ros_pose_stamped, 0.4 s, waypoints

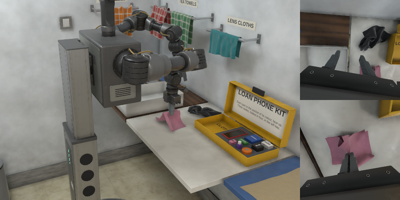R 432 82 848, 0 0 -100, 11 -99 0, 3. L 606 258 982, 25 -4 -97, -16 -99 0, 60. Base. Camera -403 -1389 1648, 39 83 -39, 90 -43 1
right_pose: {position: {x: 0.4320, y: 0.0823, z: 0.8478}, orientation: {x: -0.999, y: -0.054, z: 0.000, w: 0.000}}
right_gripper: {position: 0.0029}
left_pose: {position: {x: 0.6063, y: 0.2581, z: 0.9817}, orientation: {x: 0.988, y: -0.078, z: 0.129, w: 0.012}}
left_gripper: {position: 0.0596}
base: {forward: 0.0000, left: 0.0000, turn_left: 0.000}

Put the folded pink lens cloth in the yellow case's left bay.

right_pose: {position: {x: 0.4366, y: 0.0779, z: 0.9226}, orientation: {x: -0.999, y: -0.054, z: 0.000, w: 0.001}}
right_gripper: {position: 0.0056}
left_pose: {position: {x: 0.6061, y: 0.2581, z: 0.9818}, orientation: {x: 0.988, y: -0.078, z: 0.129, w: 0.012}}
